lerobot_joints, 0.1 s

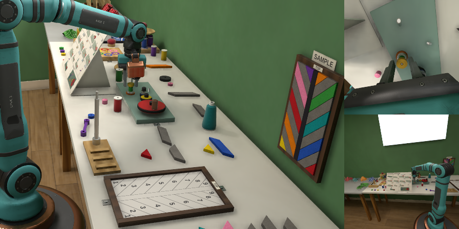R joints -7 -6 114 0 72 123, 574 66 66, 0 1 -100, 90 -43 0, 36. Base. Camera -343 -1340 690, 58 71 -41, 79 -60 8
{"j1.pos": -7.2, "j2.pos": -6.3, "j3.pos": 114.2, "j4.pos": 0.4, "j5.pos": 72.0, "j6.pos": 122.6, "grip.pos": 33, "forward.pos": 0.0, "left.pos": 0.0, "turn_left.pos": 0.0}

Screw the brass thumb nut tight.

{"j1.pos": -7.3, "j2.pos": -6.3, "j3.pos": 114.2, "j4.pos": 0.2, "j5.pos": 71.8, "j6.pos": 86.7, "grip.pos": 33, "forward.pos": -0.1, "left.pos": -0.1, "turn_left.pos": 0.0}
